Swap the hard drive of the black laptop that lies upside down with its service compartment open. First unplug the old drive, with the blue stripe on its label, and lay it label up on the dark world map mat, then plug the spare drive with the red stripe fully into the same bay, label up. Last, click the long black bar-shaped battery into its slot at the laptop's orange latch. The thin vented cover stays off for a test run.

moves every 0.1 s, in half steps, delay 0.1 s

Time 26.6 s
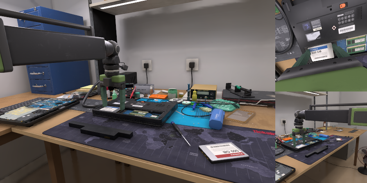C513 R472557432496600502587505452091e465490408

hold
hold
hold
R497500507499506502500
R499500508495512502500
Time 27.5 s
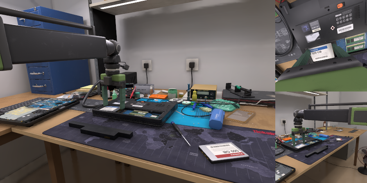C513 R472556433494600497584503446091e467489412

R493496506487500512500
R493494506487500512500
R493494506487500512500
R493494506487498512500
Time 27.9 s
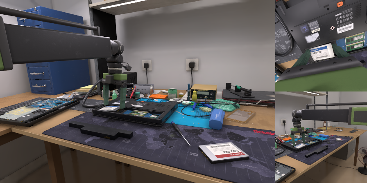C513 R472556433489599489583503444091e470489418

R492494503489494511500
R489494500491488507500
R488496497494478504500
R488498493496466500496
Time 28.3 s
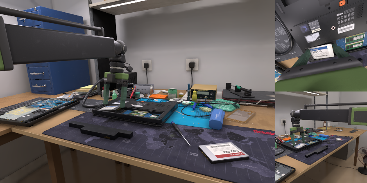C513 R472555433485597482585503447091e472489422

R489500489498456499500
R488500487498450499500
R491500485500448500500
R492500484501446498495
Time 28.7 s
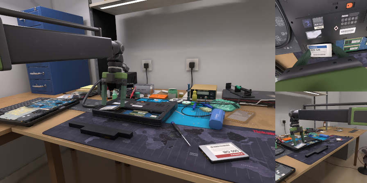C513 R471555431491597478594501467088e467490422

R493500484501446498500
R495500485501446498500
R497500486500448500500
R499500487501448503496
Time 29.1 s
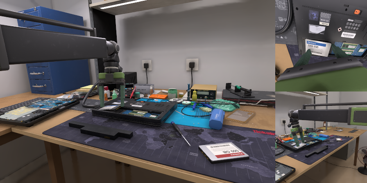C513 R471555427500597476600499494084e462490420

R500500489500448506500
R500500489499448508500
R502500490498448510500
R502500490499446508500
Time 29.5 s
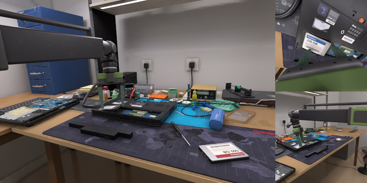C513 R473554425504597476598501520081e461490418

R504500491500446504500
R502500490503448499500
R500500494503460499500
hold
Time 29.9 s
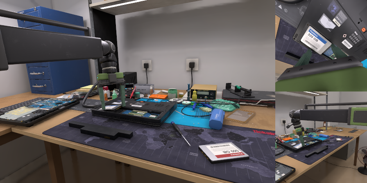C513 R474554423510597477589502545081e459489414

hold
hold
hold
hold
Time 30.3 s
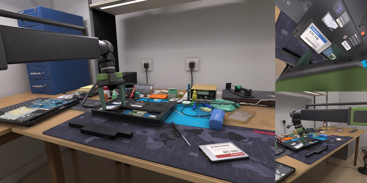C513 R475554422512597478586501551080e458489414

R491502505503496497500
R491502505507496494500
R491502505508502492500
R491502507508508490500
R487500510508516492500
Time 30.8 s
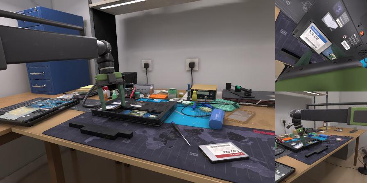C513 R474554422515597480586497551081e456489412

R487500512505520493500
R488500513503522497500
R492502514503518499500
R497502514
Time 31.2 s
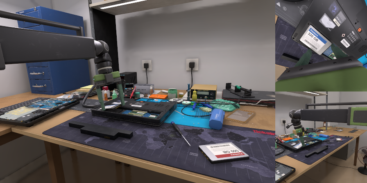C513 R474554423517597481591492540081e454489413

R500502511502502501500
R502502512502492501500
R505502513502484501500
R508502512502478501500
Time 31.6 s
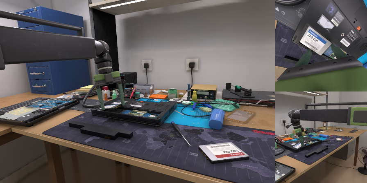C513 R474554424517597480592492539081e454489414

R510502513502474501500
R511502511502474501500
R511502509502474501500
R510502508502476501500
